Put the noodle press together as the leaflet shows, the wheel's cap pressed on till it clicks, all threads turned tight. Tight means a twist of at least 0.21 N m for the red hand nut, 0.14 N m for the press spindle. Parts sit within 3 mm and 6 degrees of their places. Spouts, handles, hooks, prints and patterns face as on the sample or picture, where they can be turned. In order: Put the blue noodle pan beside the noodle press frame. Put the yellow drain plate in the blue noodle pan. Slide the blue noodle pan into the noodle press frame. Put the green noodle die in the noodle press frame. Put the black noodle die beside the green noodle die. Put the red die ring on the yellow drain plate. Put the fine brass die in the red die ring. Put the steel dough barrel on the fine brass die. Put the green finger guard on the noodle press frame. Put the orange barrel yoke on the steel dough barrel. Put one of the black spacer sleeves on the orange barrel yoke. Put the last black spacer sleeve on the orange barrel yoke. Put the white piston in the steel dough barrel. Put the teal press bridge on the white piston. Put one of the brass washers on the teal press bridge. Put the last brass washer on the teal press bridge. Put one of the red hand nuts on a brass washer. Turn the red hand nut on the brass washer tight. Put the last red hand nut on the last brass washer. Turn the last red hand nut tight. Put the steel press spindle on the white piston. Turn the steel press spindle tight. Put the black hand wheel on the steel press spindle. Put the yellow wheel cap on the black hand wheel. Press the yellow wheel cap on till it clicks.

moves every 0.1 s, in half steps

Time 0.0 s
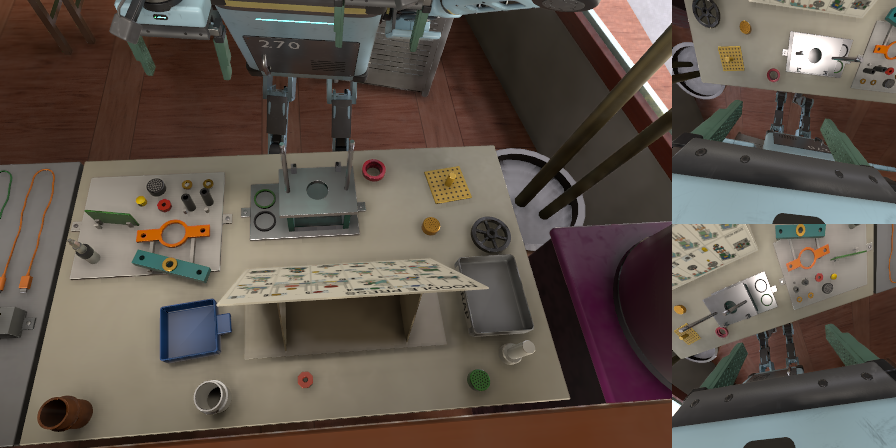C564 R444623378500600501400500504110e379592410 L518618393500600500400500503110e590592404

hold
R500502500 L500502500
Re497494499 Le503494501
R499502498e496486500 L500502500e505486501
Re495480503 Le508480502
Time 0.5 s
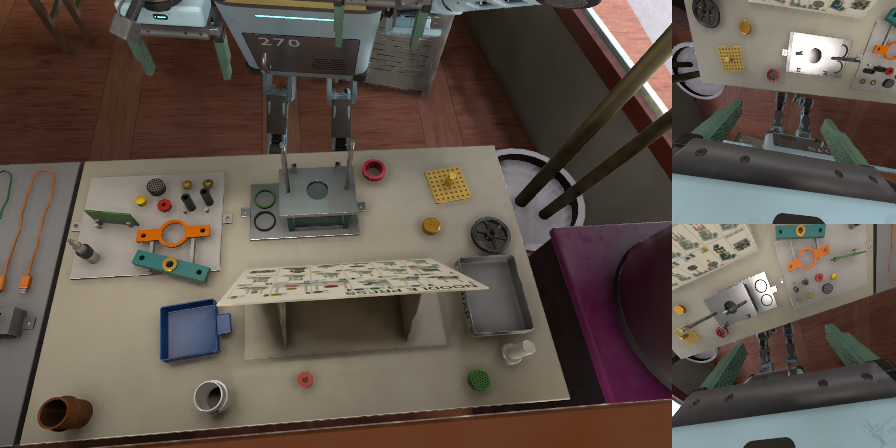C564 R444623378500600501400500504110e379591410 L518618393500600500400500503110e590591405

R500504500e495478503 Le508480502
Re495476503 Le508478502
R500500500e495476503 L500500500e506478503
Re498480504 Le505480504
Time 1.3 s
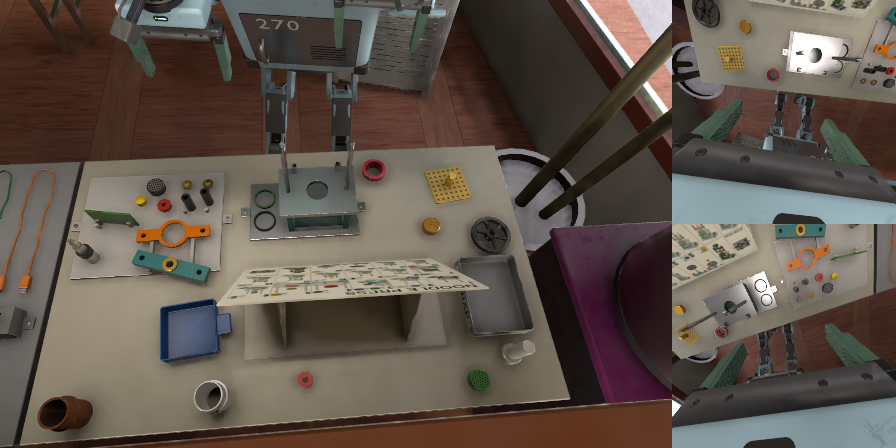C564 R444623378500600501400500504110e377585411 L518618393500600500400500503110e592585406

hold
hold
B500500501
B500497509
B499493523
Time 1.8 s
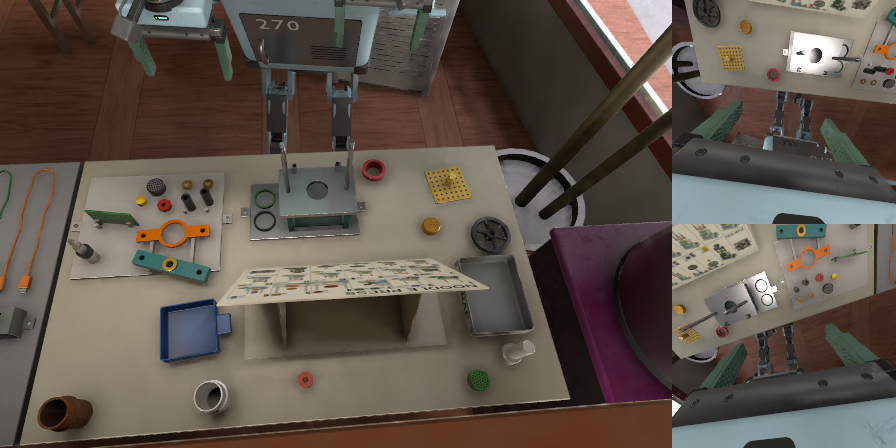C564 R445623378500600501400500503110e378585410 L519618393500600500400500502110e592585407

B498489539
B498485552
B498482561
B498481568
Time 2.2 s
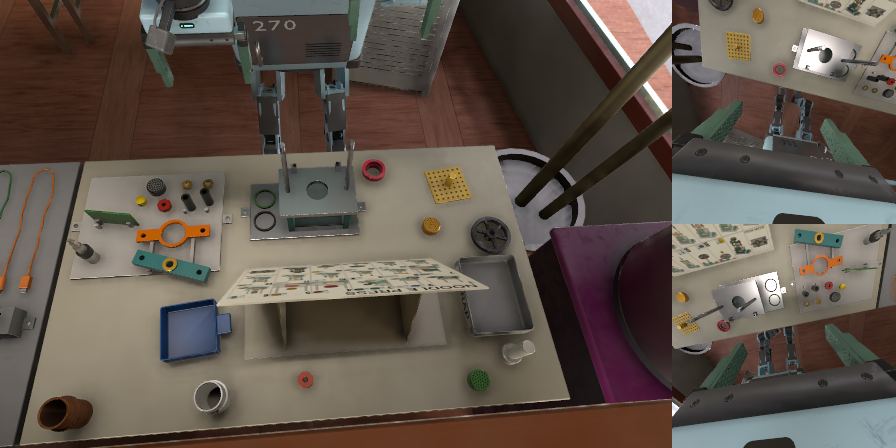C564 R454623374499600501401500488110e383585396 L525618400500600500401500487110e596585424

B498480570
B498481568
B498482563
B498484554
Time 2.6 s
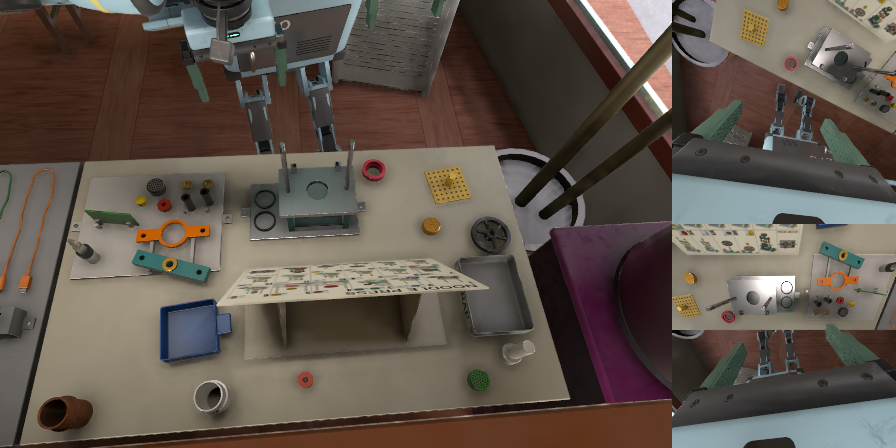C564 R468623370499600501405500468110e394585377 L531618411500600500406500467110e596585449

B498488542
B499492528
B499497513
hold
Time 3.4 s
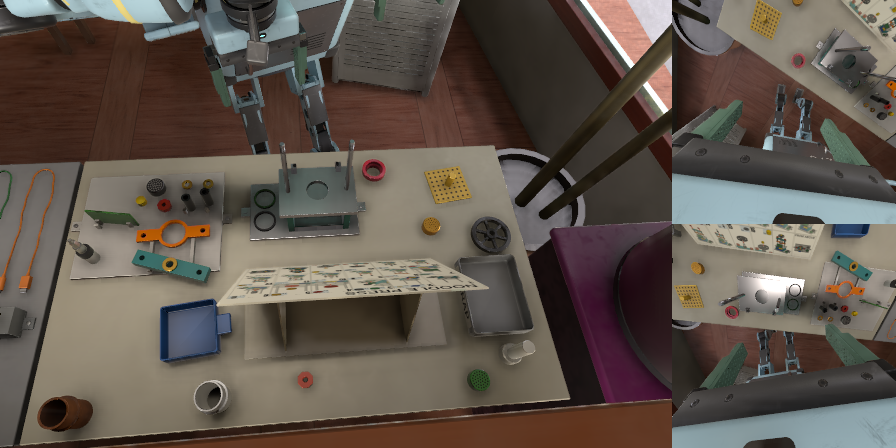C564 R474623370499600500409500459110e399585370 L534618416500600500409500459110e595585460

R491516489500510500500 L518516492
R485530479500518500500 L533532485
R478540469500526500500 L547546477
R473548462500532500500 L557554471
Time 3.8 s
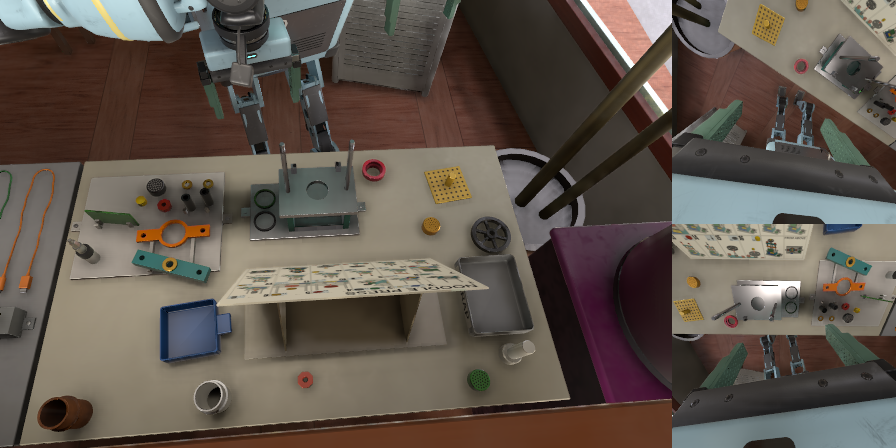C564 R471629366499600500404499471110e396588369 L541625413500600500409500459110e598590461

R471552459500534500500 L564558470
R469556458500536500500e468524497 L562556471
R469554458500536500497e468522500 L553550476
R467554459500534500500e471526498 L537536483
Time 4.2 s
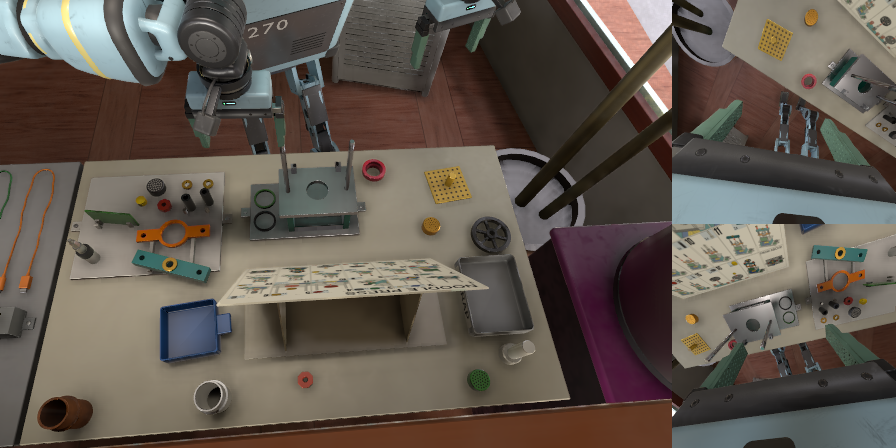C564 R464641356499600501400499498108e389593368 L554637407500600500409500459110e604599464

R469556458500534500485e473530497 L522522490
R469554458500536500500e477524500 L510508494
R469556458500536500485
R470554460497536499500
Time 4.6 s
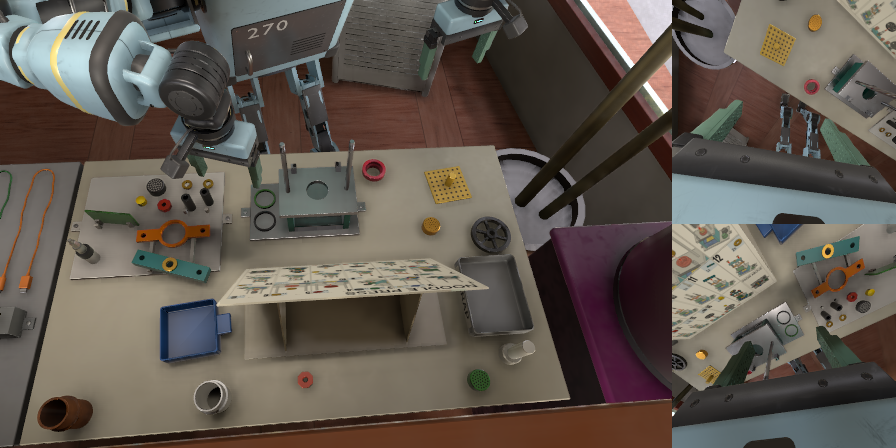C564 R457653347500600501403499525079e384600368 L557640405500600500409500459110e605602465

R470554460498534501486
R469554458500534500500
R469554458500536500486
R469554458500536500500
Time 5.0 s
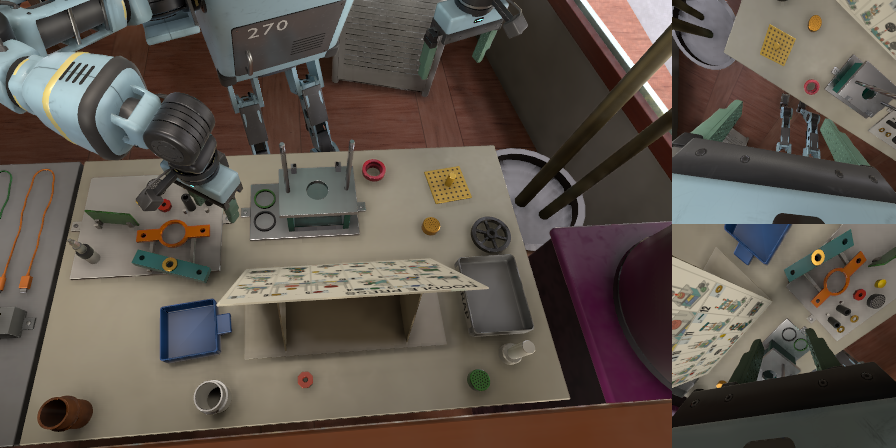C564 R451665338499600501414499550052e380606367 L557640405500600500409500459110e605602465

R469554458500534500485
R469554458499534498500e495516499
R471554459497536499485e495516499
R471554459498536501500
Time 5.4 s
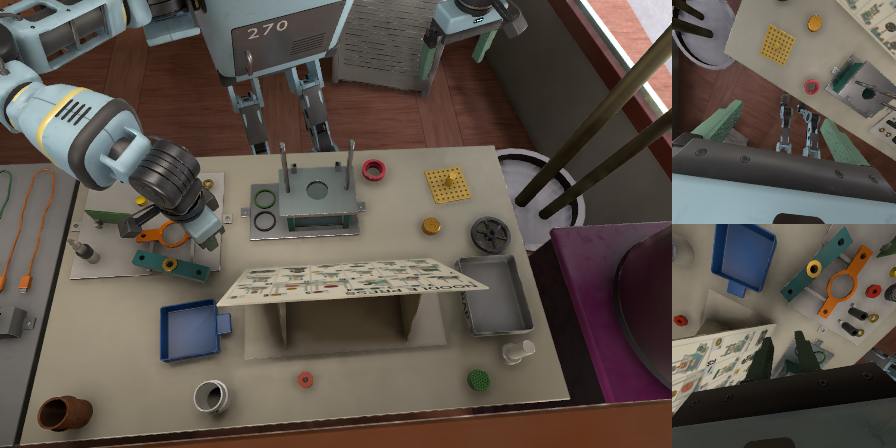C564 R444677329500600501430500572023e378611367 L557640405500600500409500459110e605602464

R469556458500534500500
R469554458500534500500 L500502500
R469554458500536500500
R470554460500536500500
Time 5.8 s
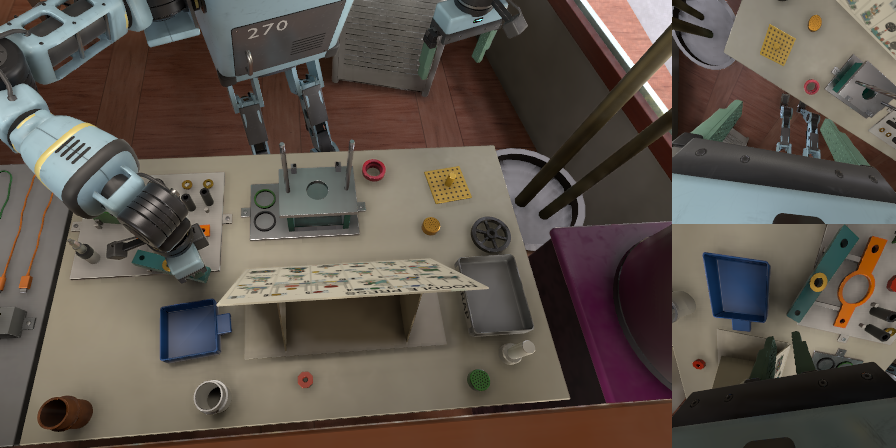C564 R437690320500600501452499588023e379616365 L557640405500600500409500459110e605602465

R471554459499534498500
R472552460497532499500
R475546466498528501500
R483534478500520500500e512510493
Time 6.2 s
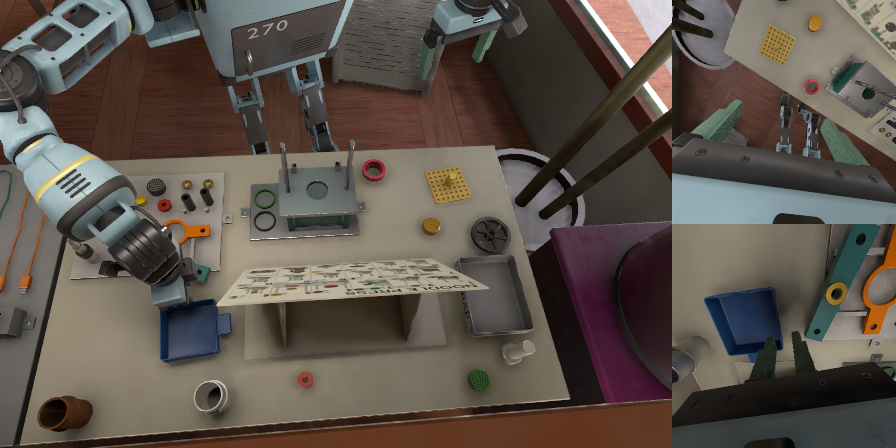C564 R431701311500600501475499597023e380622364 L557640405500600500409500459110e605602465

R490524487500512500500
R496516493500506500500
R498512497
R499506498
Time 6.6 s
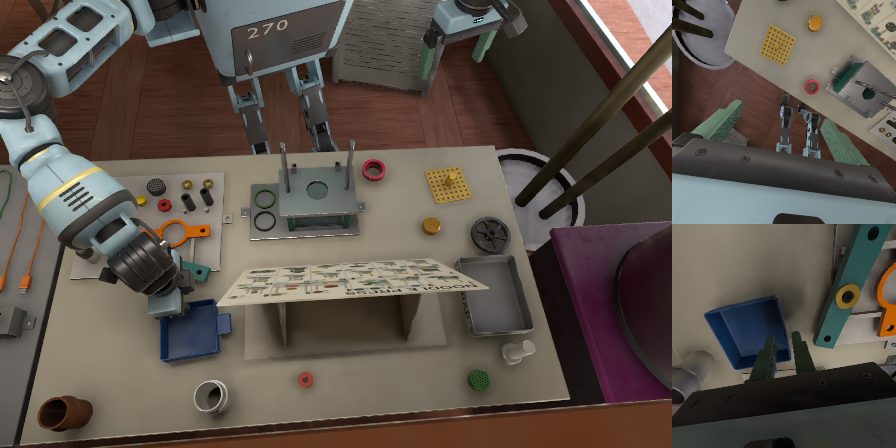C564 R429705309500600501481499598023e382623363 L557640405500600500409500459110e605602465

R500502500
hold
hold
hold
R500512500
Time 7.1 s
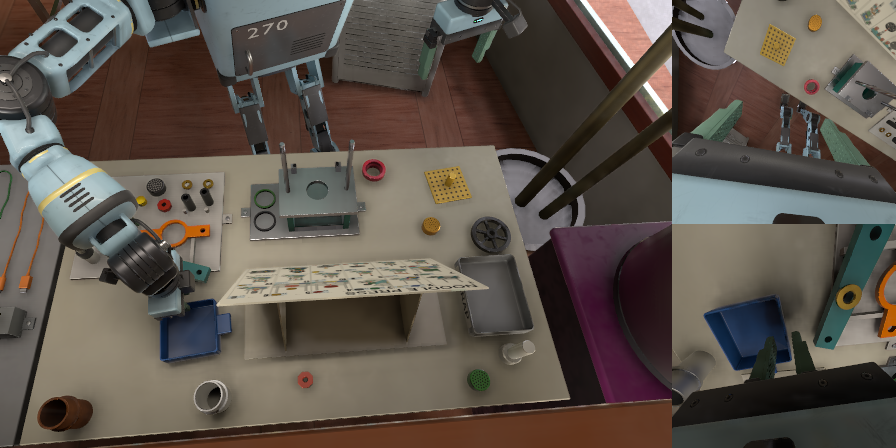C564 R429706309500600501481499598023e382623363 L557640405500600500409500459110e605602465

R499526503498502501500
R499536503
R500538500
R500534500
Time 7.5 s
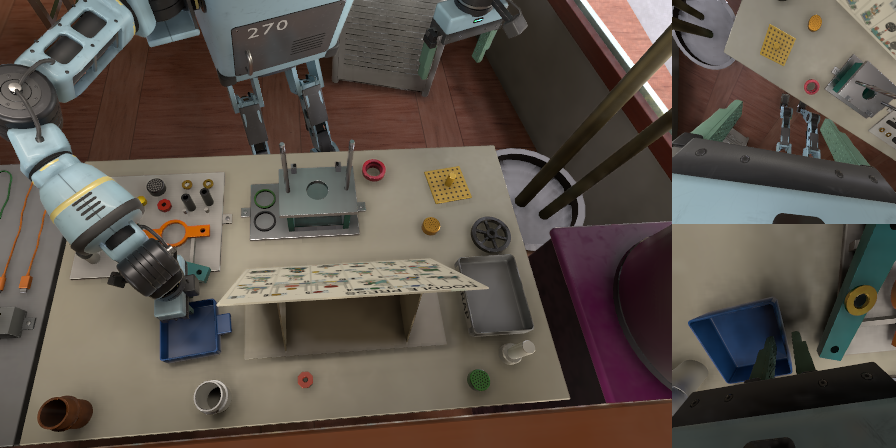C564 R429714309499600500482500598023e383626362 L557640405500600500409500459110e605602465

R500526500
R500514500
hold
R500500500
R500500500500500500477
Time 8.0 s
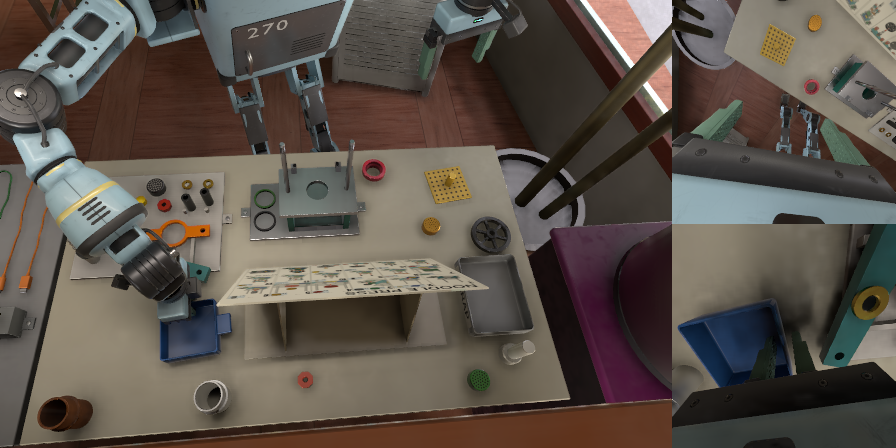C564 R429716310499600500481500598023e384628362 L557640405500600500409500459110e605602465

hold
hold
hold
hold
hold
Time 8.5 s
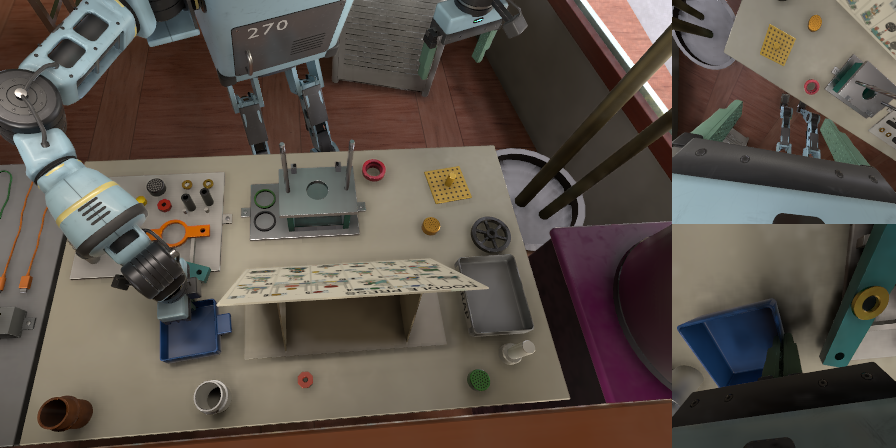C564 R429716310499600500482500598002e384628362 L557640405500600500409500459110e605602465

R500492500
R499482503
R496462509500494500500
R493446520500488500500
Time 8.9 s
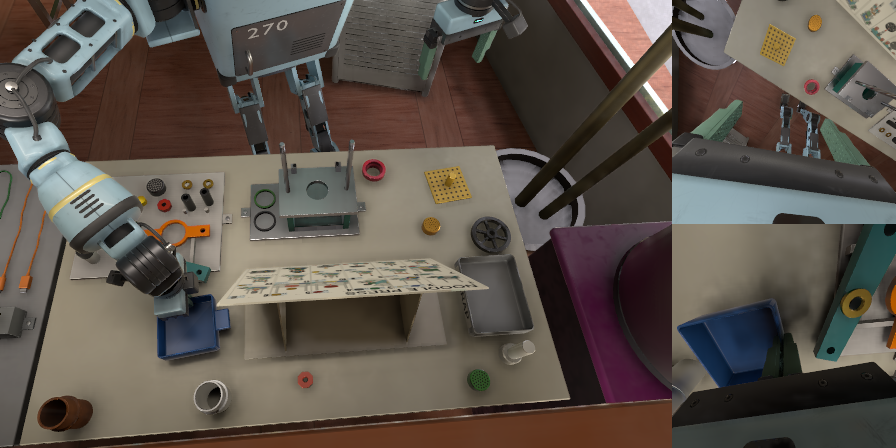C564 R429710311499600500479500598002e382626363 L557640405500600500409500459110e605602465

R492428535500484500500
R493416548500480500500e453456530
R496412553500478500500
R498412557500480500500
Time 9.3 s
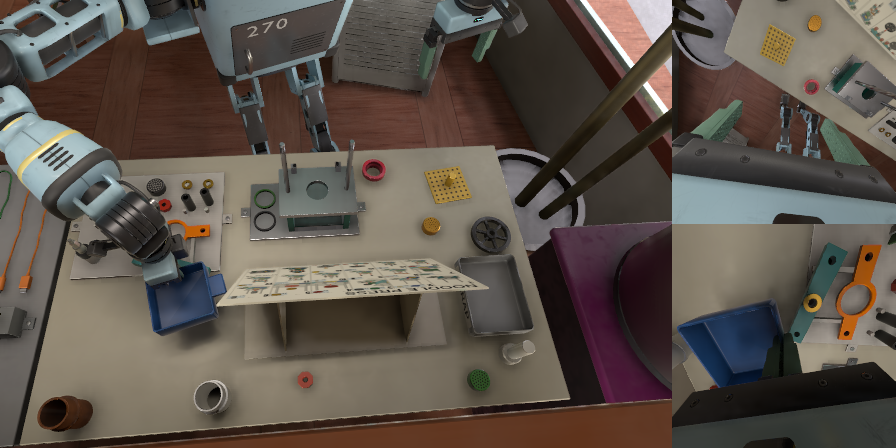C564 R428692321500600500464500593002e372618369 L557640405500600500409500459110e605601465

R500418560503480501500
R506414561502478499500
R511418563500478500500
R515420565500478500500
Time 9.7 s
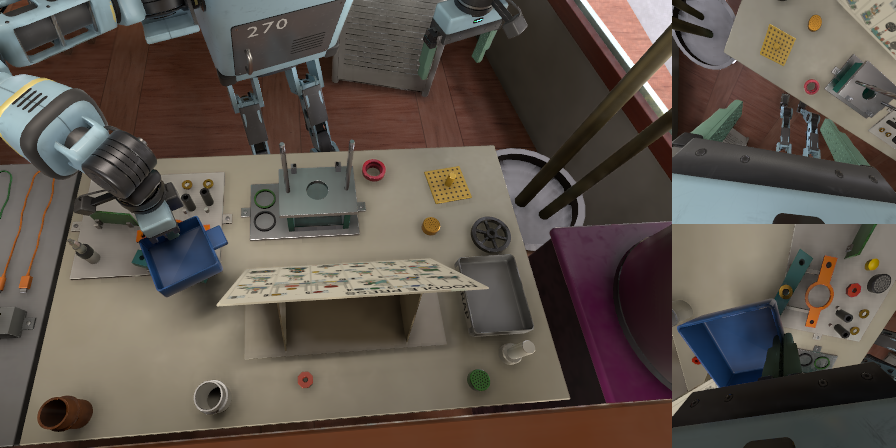C564 R429674335500600499449500586002e364614375 L557640405500600500409500459110e605601465

R518422568501478502500e488476516
R524426569503478501500e495472512
R530430573503480501500e502468508
R533434573500480500500
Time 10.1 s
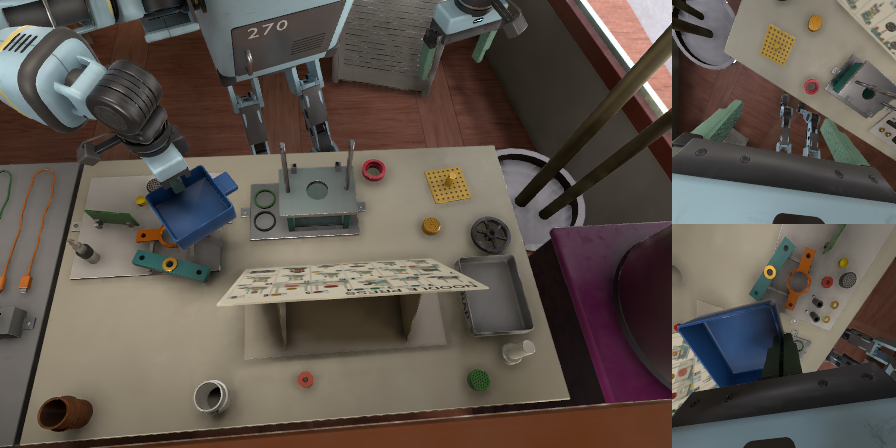C564 R434658350499600500436500577002e363608378 L557640405500600500409500459110e605602465

R539438575500478500500
R544446576502478499500
R551452579502478499500
R554460582502478499500e543470482
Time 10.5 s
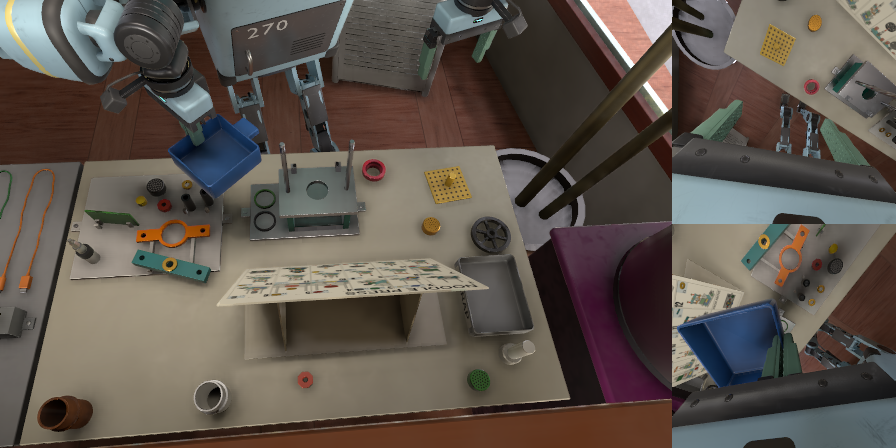C564 R444647367500600499424500565002e367601377 L557640405500600500409500459110e605602465

R557470583502478499500
R560480583502478499500
R562490584500480500500
R564502583502480499500e576476472
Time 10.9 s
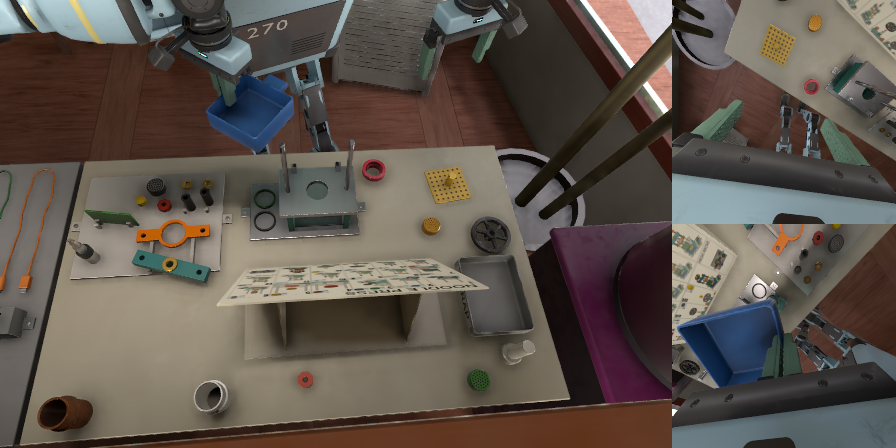C564 R457643385499600499415500552002e379593373 L557640405500600500409500459110e605602465

R564518579502478499500
R564534574502478499500
R559550570502478499500
R555564563502478499500
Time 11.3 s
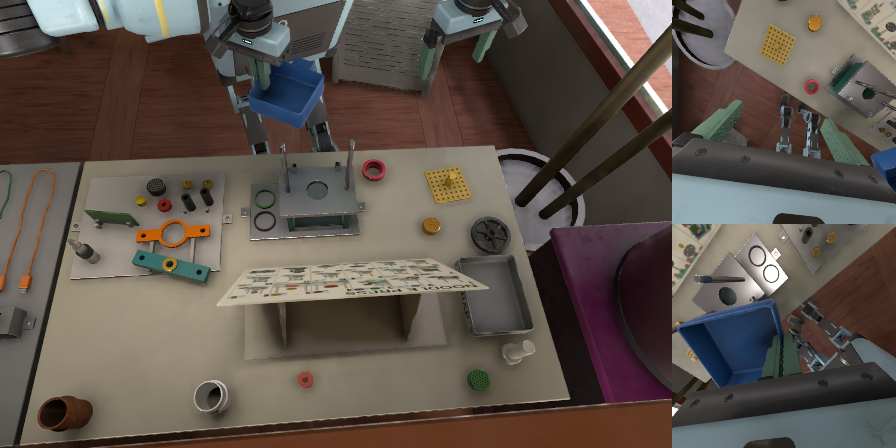C564 R470652401499600499407499537002e399590367 L557640405500600500409500459110e605602465

R546578552502478499500e590510480
R538586538502478499500e580522482
R528594525501478497500e570540481
R522600515501480497500e560550479
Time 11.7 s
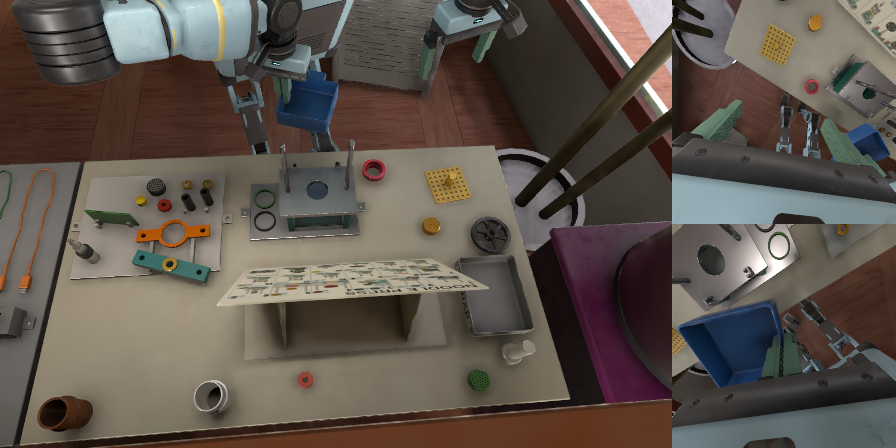C564 R477671409499600500402500521002e418595363 L557640405500600500409500459110e605602464

R515602505502480499500e549556481
R511602498502478499500
R506602490499478498500
R503600485499478498500
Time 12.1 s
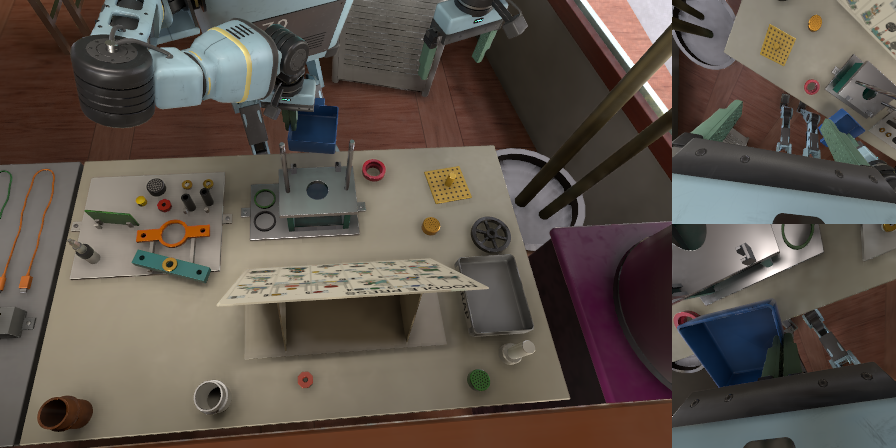C564 R479694408499600500400499505002e427609359 L557640405500600500409500459110e605601465

R501592481499480498500e510558490
R499580478500482500500e506550494
R500558484500488500500e501534495
R499540491500494500500
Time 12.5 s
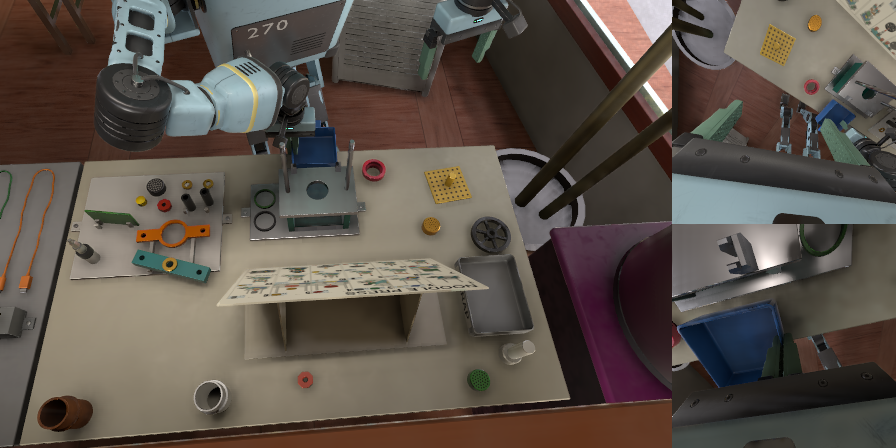C564 R479710404499600500400499493002e428620357 L557640405500600500409500459110e605602465

R498524497
R499514498499498498500
R499508498
hold
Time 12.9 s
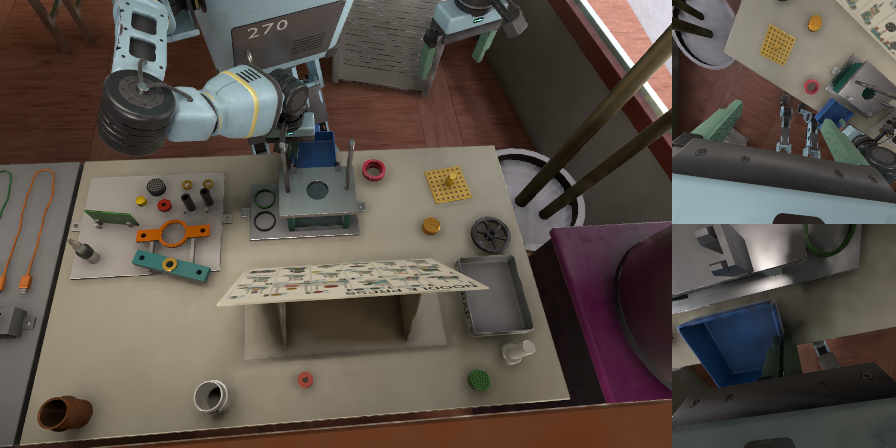C564 R479713403500600500400500492002e429622357 L557640405500600500409500459110e605602465

hold
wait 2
R502506499
R502512499
R502514499
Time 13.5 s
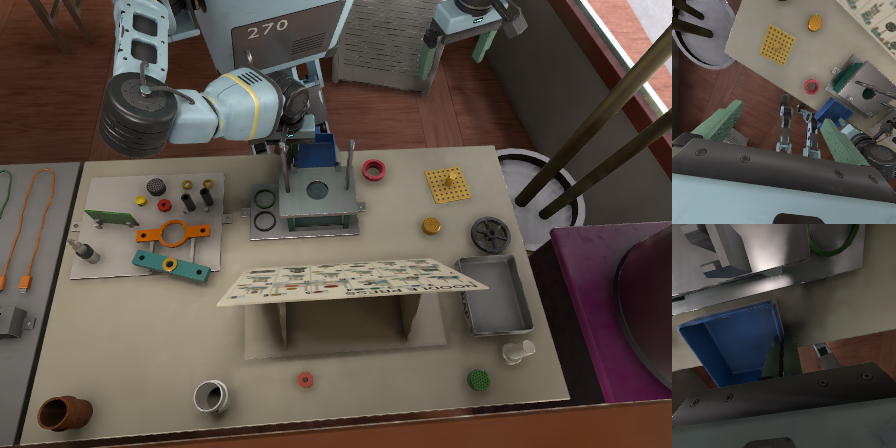C564 R479715403500600500400500492002e429624357 L557640405500600500409500459110e605602465

R501512497
hold
R500502500
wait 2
R500500500500500500515
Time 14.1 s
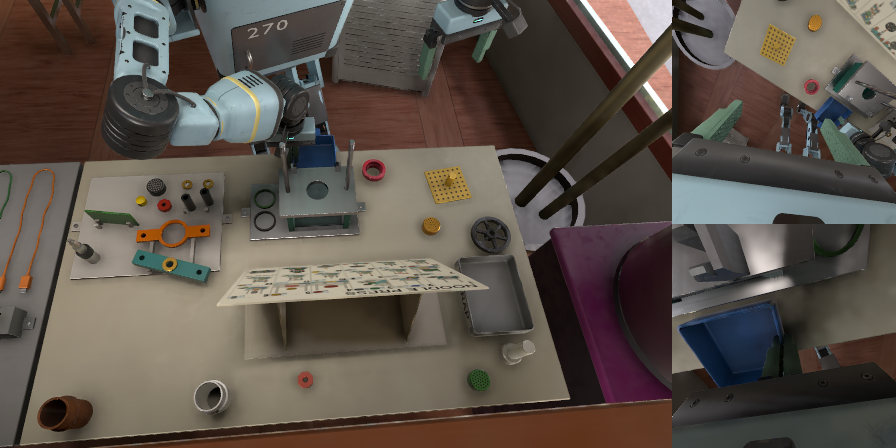C564 R479716403500600500400500492002e429625357 L557640405500600500409500459110e605602465

hold
hold
hold
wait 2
R500492500 L502510496
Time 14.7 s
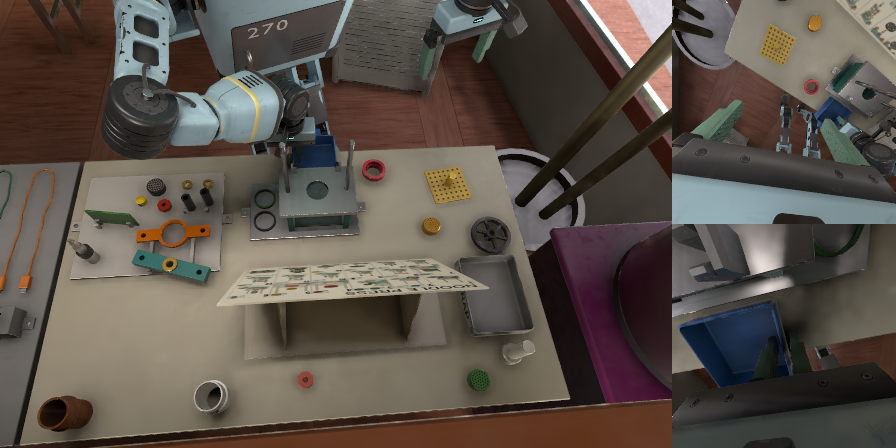C564 R479716403500600500400500492017e429625357 L557640405500600500409500459110e605602465

R500480500 L508524493
R500460500 L515546489
R496444498 L520564484500500500494e509522504
R474438478 L526580481
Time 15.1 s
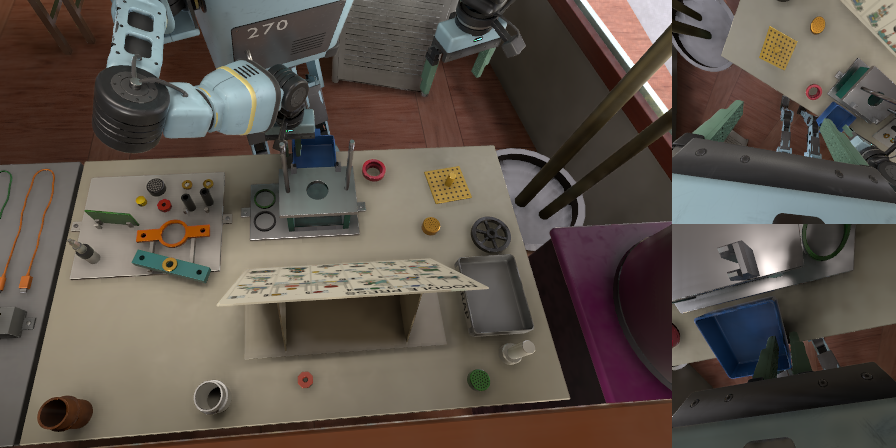C564 R479708403500600500400500492017e427619357 L560649403500600500409500459104e606605464

R448440458 L529588479500500500474
R429452446e385458509 L528590477
R421460439e375466519 L528590477499500498462
R417468437e366482529 L528590477
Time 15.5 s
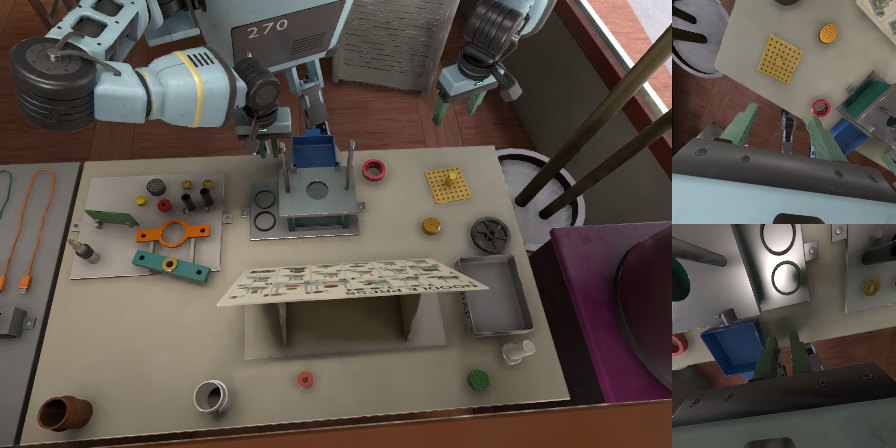C564 R465697392500600500400500492017e402610359 L567669397500600500409500458064e608615464

R416470438e364492540 L528590477498500501473
R413470442e372502551 L528588477
R413468449e375522559 L529588479
R416470454e386534563 L527580480
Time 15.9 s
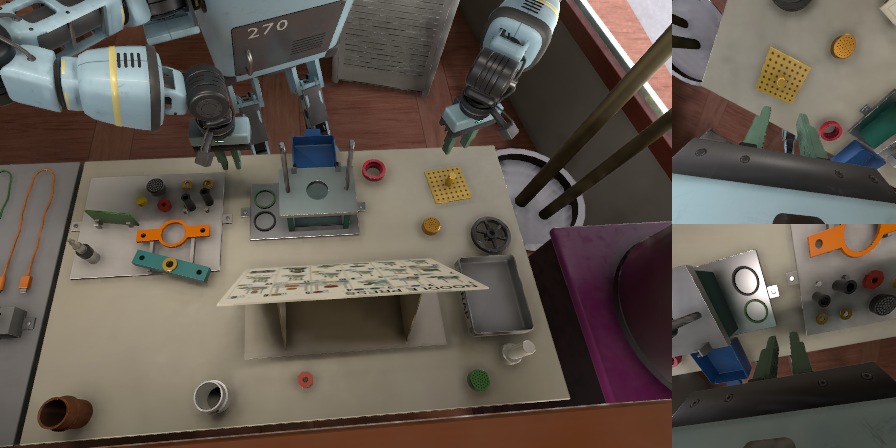C564 R446689379501600500400501492017e373611370 L573689392500600500409500458037e608623461

R419476459 L523574484
R441482470 L515552487
R465490483501502502500 L509536492
R485494490 L505522497
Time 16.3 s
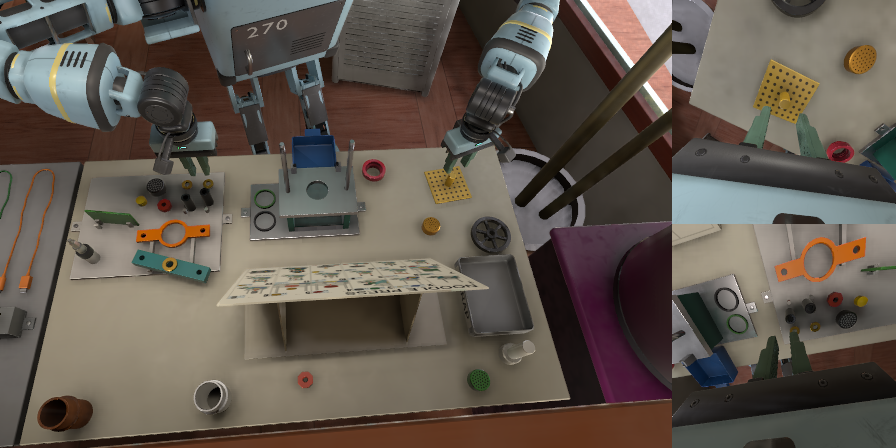C564 R433686373501600501400501492017e357617381 L577701389500600500409500459037e608629459

R495498496499500503500 L502514499
L502508499
hold
hold
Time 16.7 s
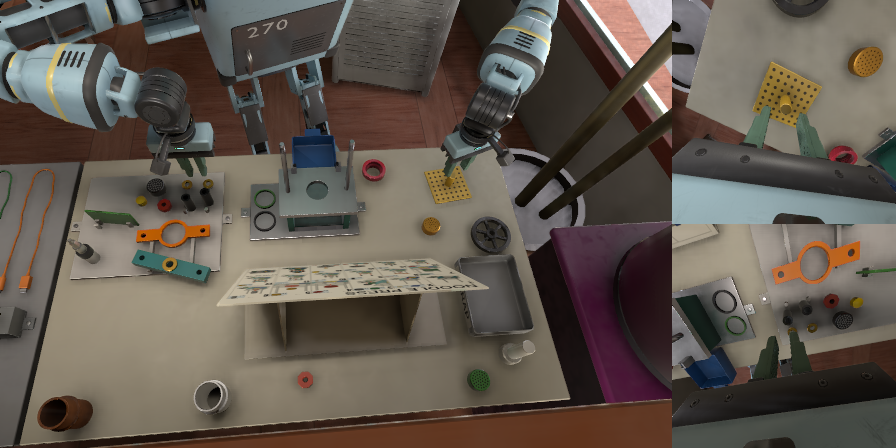C564 R432685372499600501400500492017e357617381 L577704389500600499409500458037e607630459

hold
hold
L499510498
L500522496
L500534496
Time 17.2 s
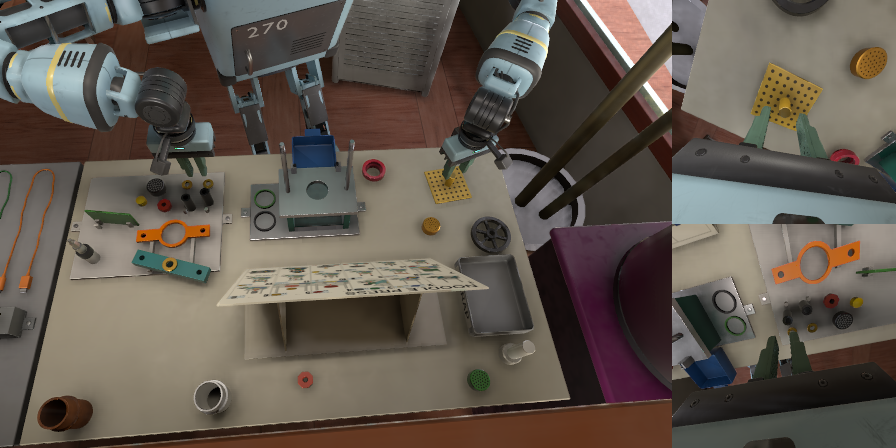C564 R432685372499600501400499492017e357617381 L577707389500600499409500458037e607631458

L500536496
L499532498e496508489
L500524500
L500512500
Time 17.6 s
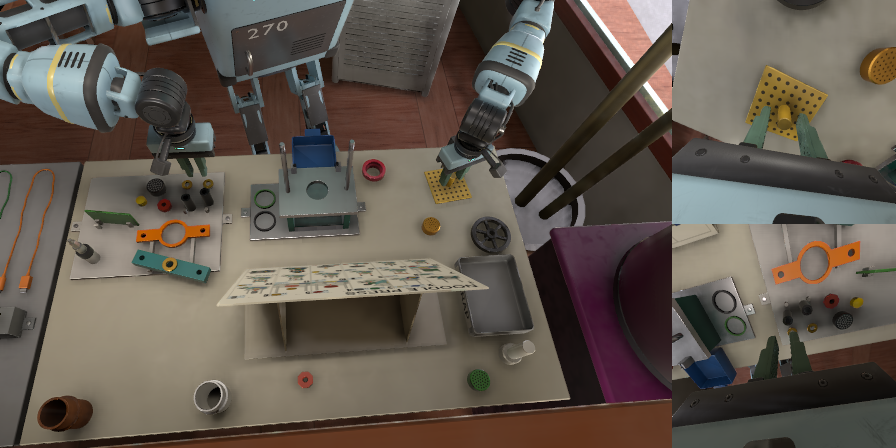C564 R432685372499600501400500492017e357618381 L577713388500600499409500458037e606633457

L500504500
hold
L500500500500500500463
hold
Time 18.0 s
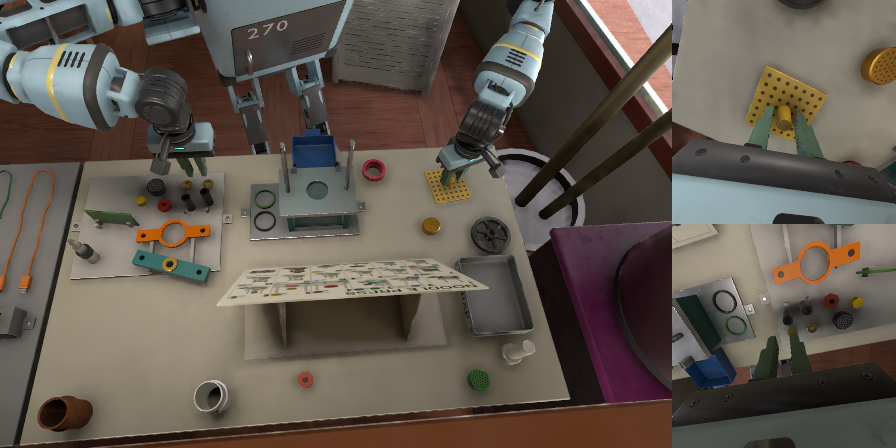C564 R432685372499600501400500492017e357617381 L577713388500600499409500458023e606634457

hold
hold
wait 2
L500492500
L497482502
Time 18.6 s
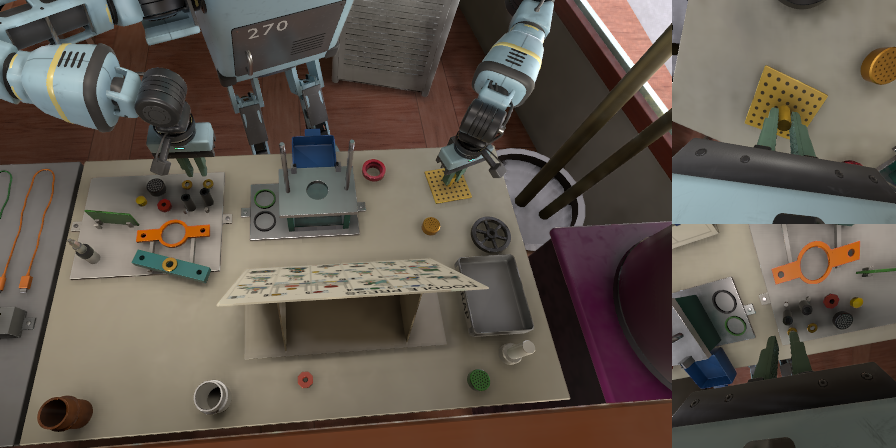C564 R432685372499600501400499492017e357617381 L577713388500600499409500458017e606633457

L481472507
L459464517500502500500
L434464526500504500500
L416468535500504500500
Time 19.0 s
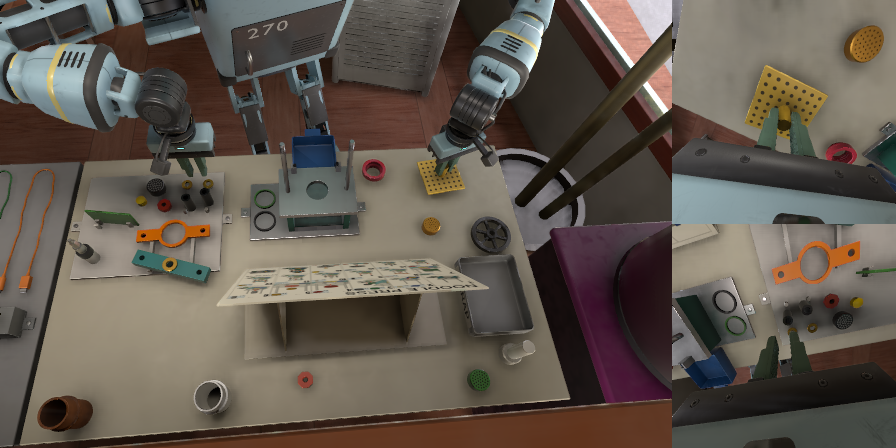C564 R432685372499600501400499492017e357617381 L569706392500600499409500460017e607631457

L404474537502506499500e489486476
L400478535e482488464
L401480532501504502500e480488461
L402484531501506502500
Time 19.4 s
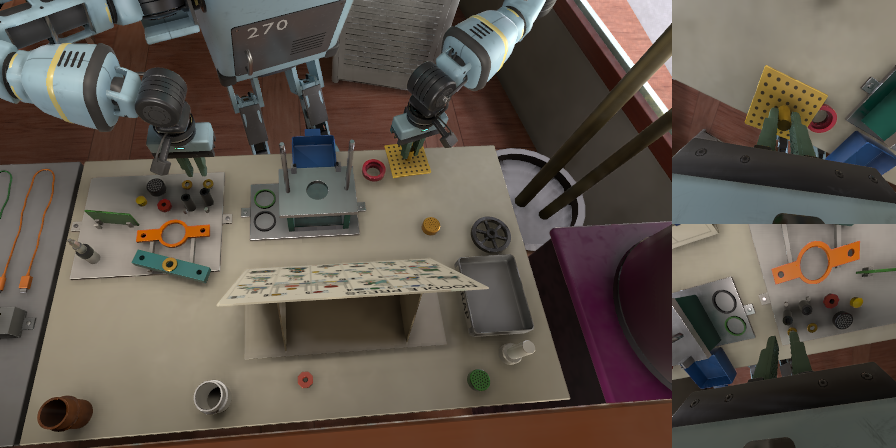C564 R432685372499600501400499492017e357617381 L547701399501600500407500463017e603628450

L400486528
L397488522500504500500
L395490519501506502500
L397492513501506502500e437498430
